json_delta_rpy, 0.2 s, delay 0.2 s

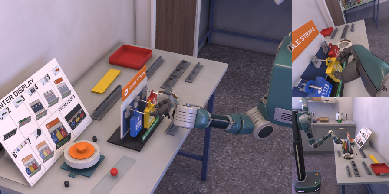R 528 -63 898, 82 -8 -57, -9 -100 1, 31, tips 15 24 124, 24 70 125, 6 70 125, -10 40 66, -21 39 60. Base. Camera -11 1247 1893, 34 -76 -55, -91 -41 0

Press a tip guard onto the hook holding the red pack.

{"arm": {"position": {"x": 8.1, "y": -0.1, "z": 0.8}}}
